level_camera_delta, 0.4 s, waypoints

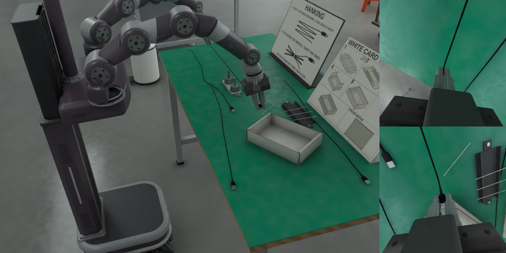R 219 771 1243, 20 98 4, 97 -21 14, 14. L 45 767 1917, 27 94 23, -89 33 -32, 2. Base. Camera 838, -4 56 82, 100 7 0

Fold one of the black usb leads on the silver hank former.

R491518498499500504487 L491518498498500503498 B500500500
